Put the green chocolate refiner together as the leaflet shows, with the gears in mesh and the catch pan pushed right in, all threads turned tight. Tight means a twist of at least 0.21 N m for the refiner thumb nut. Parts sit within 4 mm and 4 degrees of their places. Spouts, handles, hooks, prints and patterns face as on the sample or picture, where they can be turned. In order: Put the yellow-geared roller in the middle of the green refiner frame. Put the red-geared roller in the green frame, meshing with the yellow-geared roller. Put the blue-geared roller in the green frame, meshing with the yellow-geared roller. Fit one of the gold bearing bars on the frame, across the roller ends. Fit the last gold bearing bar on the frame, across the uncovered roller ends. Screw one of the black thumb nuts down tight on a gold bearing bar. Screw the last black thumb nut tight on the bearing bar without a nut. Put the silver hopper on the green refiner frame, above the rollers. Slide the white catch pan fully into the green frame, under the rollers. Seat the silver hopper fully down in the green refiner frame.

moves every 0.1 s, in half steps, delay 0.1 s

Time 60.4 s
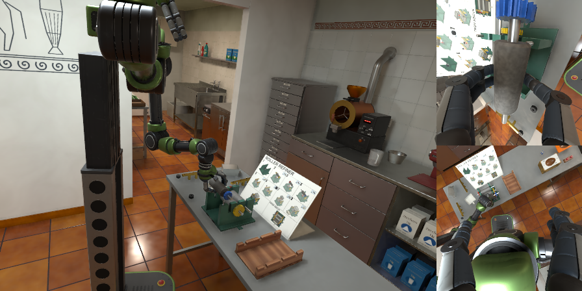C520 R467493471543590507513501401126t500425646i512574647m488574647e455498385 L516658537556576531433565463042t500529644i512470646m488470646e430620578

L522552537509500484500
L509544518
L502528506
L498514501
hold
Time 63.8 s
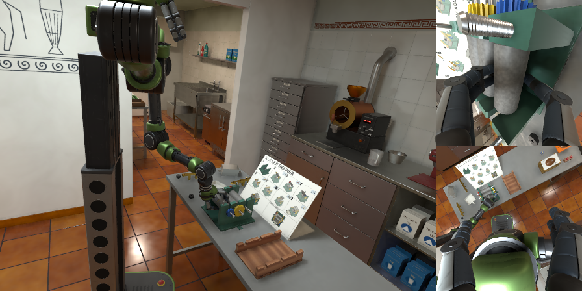C520 R466493471543590507513501401126t500425646i512574647m488574647e455498385 L521685542563569536440572466047t500532645i512468646m488468646e428620579

Lt500506500i500494500m500494500
Li500493500m500494500
Li500494501m500494501
hold
Lt500501501i500497501
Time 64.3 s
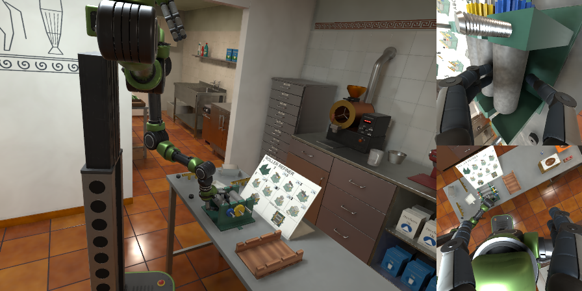C520 R466493471543590507513501401126t500425646i512574647m488574647e455498385 L521685542563569536440572466059t500538645i512462646m488462646e428620579

hold
L496496501i500501500m500501499
L486486497m500502500
L477466489i500502500m500503500
L469436486i500503500
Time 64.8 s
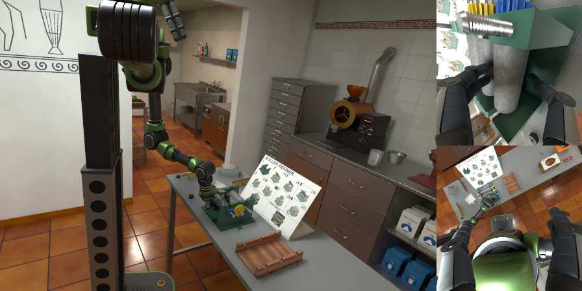C520 R466493471543590507513501401126t500425646i512574647m488574647e455498385 L521685542563569536440572466062t500539646i512459647m488460647e428620579

L472412493497498499500
L481394518491492499500
L492392550482484498500
L504404582475476496500
L509422607469470496500t500493500i500507500m500507500
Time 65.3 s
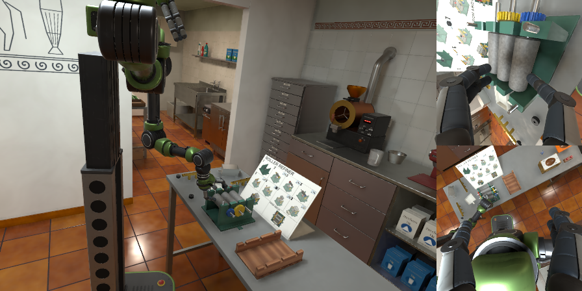C520 R466493471543590507513501401126t500425646i512574647m488574647e455498385 L516668543562571535441571461060t500539646i512462647m488462647e424620583

L507438619466466495500t500488500i500512500m500512500
L502450623466464495500t500488500i500512500m500512500
L493462622466462495500t500496499i500503499m500503499
L486474620469462496500t500486496i500511497m500511497
L479482618469462496500t500497499i500502499m500502499
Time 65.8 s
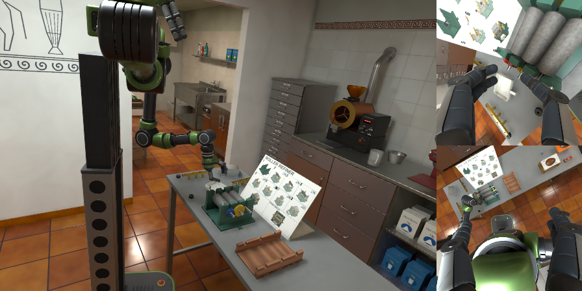C520 R466493471543590507513501401126t500425646i512574647m488574647e455498385 L518655566555577531454559434038t500527646i512473647m488473647e414619586

L472490617469462496500t500489497i500508498m500509498
L468498616469460496500t500502501i500498501m500498501
L463504615470460498500t500494499i500504500m500504500
L459508617471460498500t500506503i500498502m500497502
L457512616472460499500t500505502m500498501
